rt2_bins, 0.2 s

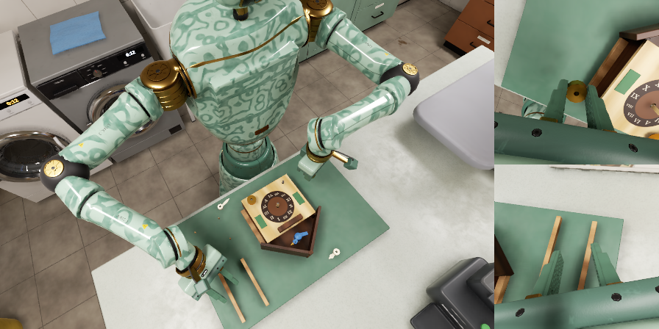R 547 -357 96, 60 25 -76, 39 -92 1, 39. L 404 18 110, 0 1 -100, 27 -96 0, 25. Base. Camera 616 -284 808, -43 19 -88, 52 85 -7

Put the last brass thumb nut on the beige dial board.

0 128 128 128 128 128 128 164 121 109 131 127 128 178 255 128 128 128
